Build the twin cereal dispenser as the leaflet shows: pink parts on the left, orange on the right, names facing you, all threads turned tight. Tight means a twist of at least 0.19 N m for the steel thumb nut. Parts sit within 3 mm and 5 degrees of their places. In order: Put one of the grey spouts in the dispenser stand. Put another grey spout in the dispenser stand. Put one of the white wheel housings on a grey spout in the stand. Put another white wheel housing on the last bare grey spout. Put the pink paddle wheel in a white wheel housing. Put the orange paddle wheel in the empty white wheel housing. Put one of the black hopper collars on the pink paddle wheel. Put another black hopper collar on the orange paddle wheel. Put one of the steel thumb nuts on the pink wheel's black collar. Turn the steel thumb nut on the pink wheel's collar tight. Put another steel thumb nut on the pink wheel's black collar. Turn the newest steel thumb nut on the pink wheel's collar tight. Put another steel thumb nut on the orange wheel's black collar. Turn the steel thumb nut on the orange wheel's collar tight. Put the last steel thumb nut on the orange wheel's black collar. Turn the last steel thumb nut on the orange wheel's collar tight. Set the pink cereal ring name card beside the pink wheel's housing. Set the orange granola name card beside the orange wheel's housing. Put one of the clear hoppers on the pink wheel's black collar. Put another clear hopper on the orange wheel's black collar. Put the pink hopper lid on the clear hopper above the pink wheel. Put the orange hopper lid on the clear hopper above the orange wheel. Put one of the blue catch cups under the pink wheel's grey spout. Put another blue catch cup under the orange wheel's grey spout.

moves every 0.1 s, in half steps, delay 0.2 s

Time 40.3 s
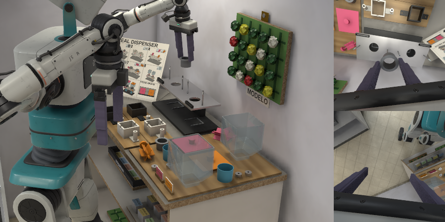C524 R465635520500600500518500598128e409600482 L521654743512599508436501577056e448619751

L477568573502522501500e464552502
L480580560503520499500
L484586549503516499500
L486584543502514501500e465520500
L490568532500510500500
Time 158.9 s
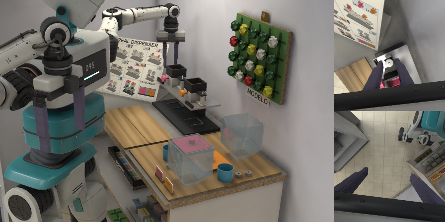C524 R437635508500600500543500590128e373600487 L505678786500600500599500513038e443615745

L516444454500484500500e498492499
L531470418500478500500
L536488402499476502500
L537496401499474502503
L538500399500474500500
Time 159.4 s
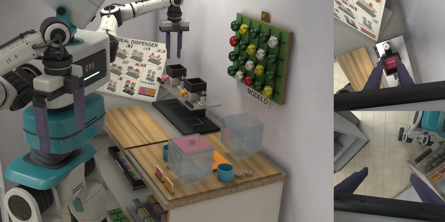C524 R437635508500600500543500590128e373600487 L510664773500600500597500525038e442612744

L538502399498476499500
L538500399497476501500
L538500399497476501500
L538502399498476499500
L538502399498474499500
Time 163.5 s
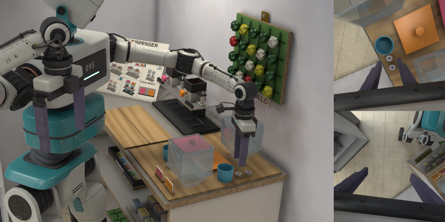C524 R437635508500600500543500590128e373600487 L567710614500600500485500599047e520636673

L501548498
L500544500
L500536500
L500520500
hold
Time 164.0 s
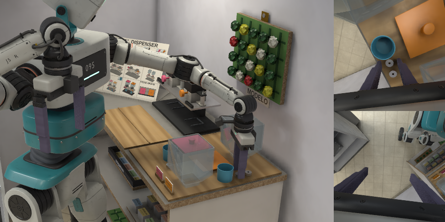C524 R437635508500600500543500590128e373600487 L567723614500600500485500599047e519642670

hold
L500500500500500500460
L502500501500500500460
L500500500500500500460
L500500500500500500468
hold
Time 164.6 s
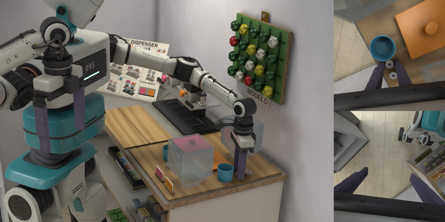C524 R437635508500600500543500590128e373600487 L567724614500600500485500599025e519643670

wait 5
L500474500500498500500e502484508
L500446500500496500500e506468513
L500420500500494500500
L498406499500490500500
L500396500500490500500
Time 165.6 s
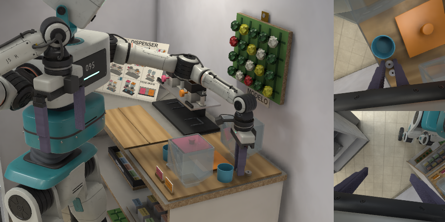C524 R437635508500600500543500590128e373600487 L567718614500600500484500599024e519640671

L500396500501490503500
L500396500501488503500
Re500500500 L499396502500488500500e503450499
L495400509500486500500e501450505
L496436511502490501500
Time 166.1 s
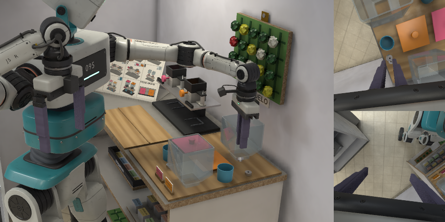C524 R437635508500600500543500590128e373600487 L567690614500600500474500597009e521628674

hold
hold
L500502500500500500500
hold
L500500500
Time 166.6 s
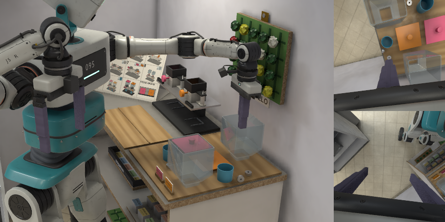C524 R437635508500600500543500590128e373600487 L567676616500600500468500595000e521621674

L500500500
L501514491500504500500
L502534480500512500500
L504554470500518500500
L505568461500522500500
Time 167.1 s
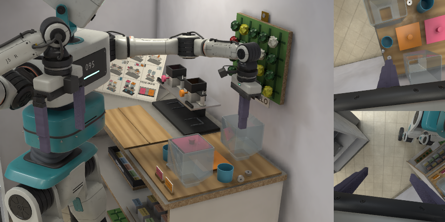C524 R437635508500600500543500590128e373600487 L567677615500600500469500595000e521622674

L505574456500524500500
L504574458500524500500
L505570465498520499500
L503566476499514497500
L501562487501508498500
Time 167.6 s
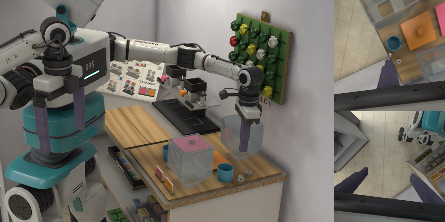C524 R437635508500600500543500590128e373600487 L568696605499600500489500599000e521630663

L501560494500504500500e495520485
L502556497498502499500
L501554498
L501546503
L501530505
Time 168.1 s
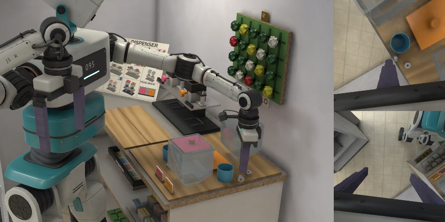C524 R437635508500600500543500590128e373600487 L568713601500600500497500600000e519637657

L499516506
L498506511
L500500512
L500500512
L499500509
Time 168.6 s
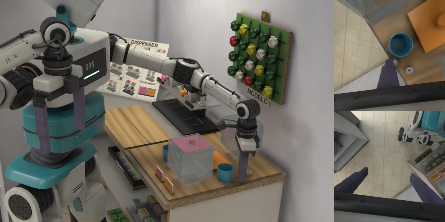C524 R437635508500600500543500590128e373600487 L568721603500600500497500600000e518641658

L501500510
L501500510
L500500504
hold
hold
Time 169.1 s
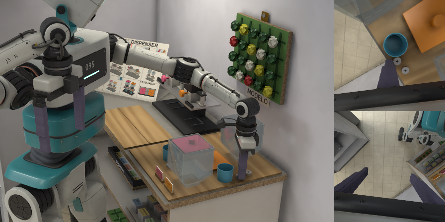C524 R437635508500600500543500590128e373600487 L568721605500600500497500600000e519641661

hold
L500480500
L499458502500498500512
L499438509500492500500
L499436518500486500540
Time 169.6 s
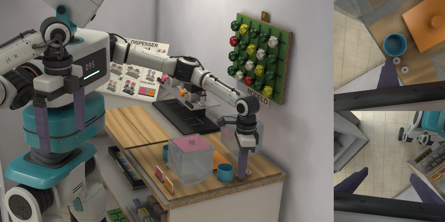C524 R437635508500600500543500590128e373600487 L568717605500600500497500600000e519640662

L500468523500484500540
L498504527501484503527
L499514518501490503500
hold
hold
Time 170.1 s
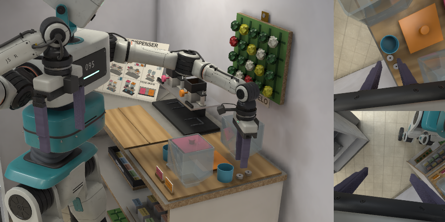C524 R437635508500600500543500590128e373600487 L568709611500600500484500599046e520636668

hold
L500520500e499504497
L500542500e498510496
L500550500
L500546500
L500542500
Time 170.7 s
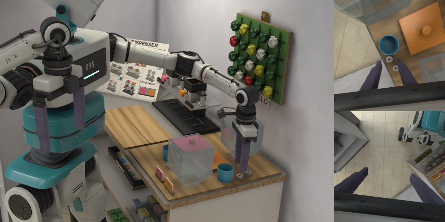C524 R437635508500600500543500590128e373600487 L568714611500600500484500599046e520638668

L502536501
L500522500
hold
L500500500
L502500501501500498460
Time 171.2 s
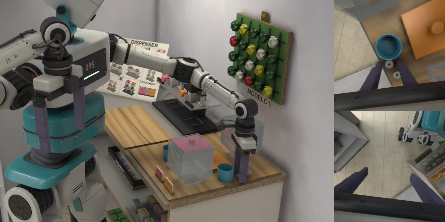C524 R437635508500600500543500590128e373600487 L568724611499600500484500599046e519643666

L500500500501500498460
L500500500500500500460
L500500500500500500460
hold
hold
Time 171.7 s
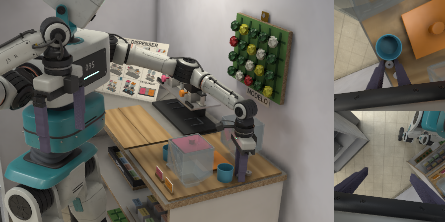C524 R437635508500600500543500590128e373600487 L568724611500600500484500599023e519643666

hold
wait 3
L499472502500498500500
L500444504500494500500
L499418509500490500500
L494404513499488502500
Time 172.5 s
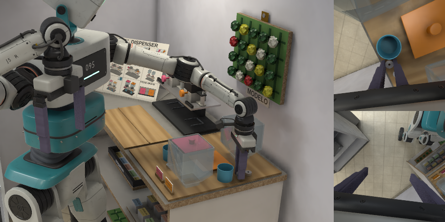C524 R438635508500600500543500590128e373600487 L568720611501600500482500598022e519642667

L494396513499486502500e507452523
L494396513501486503500e504450516
L494396513502486501500e504450512
L493396515502484501500
L493398524500482500500
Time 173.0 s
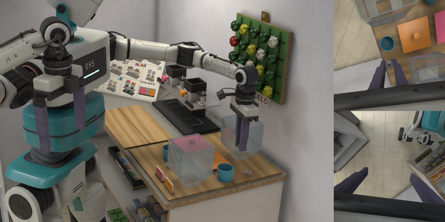C524 R437635508500600500543500590128e373599487 L567693615500600500470500596022e521630674

L488402535500478500500
L481422554501472503500
L474444573501466503500
L471470587500464500500
L467488593500464500500e470498589
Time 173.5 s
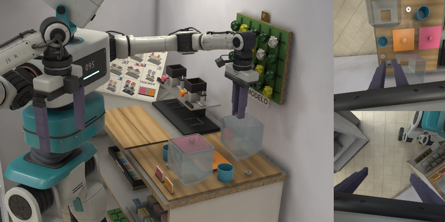C524 R437635508500600500543500590128e373600487 L563668625500600500450500586022e520620682

L466498594501464503500e465502584
L466500594501464503500e461506579
L466502594501464503500e451504580
L465502596501464503500
L465500596501462503500
